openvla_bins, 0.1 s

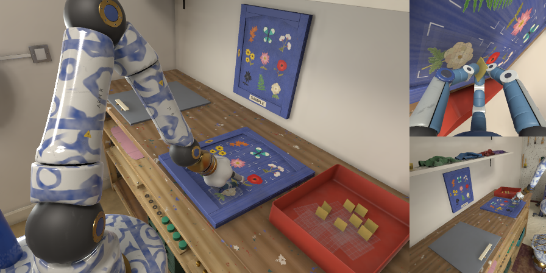R 91 140 812, 55 42 73, 62 -78 -2, 0, tips 0 -6 146, 5 7 147, -6 7 147. Base. Camera 593, 3 -85 -53

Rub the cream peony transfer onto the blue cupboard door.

128 128 128 128 128 128 2 128 127 128 128 128 128 128 128 128 128 128 128
